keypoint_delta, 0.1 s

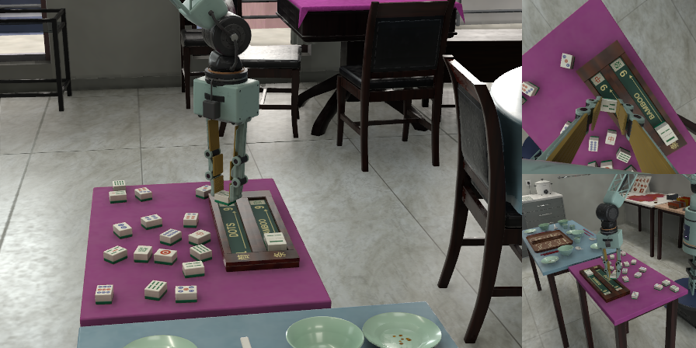R -76 653 1738, -1 100 1, 82 2 -58, 37. Base. Camera 736, 0 34 94, 100 0 0

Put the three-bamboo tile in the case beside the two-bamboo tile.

R534500457505501482502499515 B500500500
